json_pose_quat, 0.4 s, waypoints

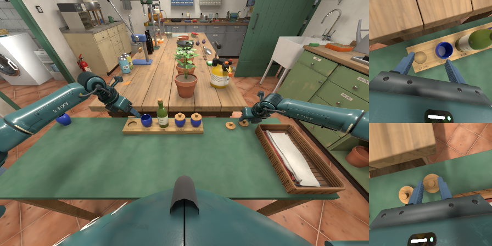R 598 -331 841, 50 0 -87, 0 -100 0, 36. L 565 257 919, 37 -21 -90, -49 -87 0, 78. Base. Head 0 45. Camera 111 0 1299, 71 0 -71, 0 -100 0
{"right": {"position": [0.598, -0.331, 0.841], "rotation": [0.001, 0.966, 0.001, 0.257], "gripper": 0.036}, "left": {"position": [0.565, 0.257, 0.919], "rotation": [0.058, 0.944, -0.246, 0.212], "gripper": 0.078}, "base": [0.000, 0.000, 0.000], "head": [0.000, 0.785]}

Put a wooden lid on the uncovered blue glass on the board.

{"right": {"position": [0.598, -0.331, 0.829], "rotation": [0.000, 0.966, 0.006, 0.258]}, "left": {"position": [0.571, 0.370, 0.924], "rotation": [0.017, 0.974, -0.054, 0.220]}, "head": [0.002, 0.783]}
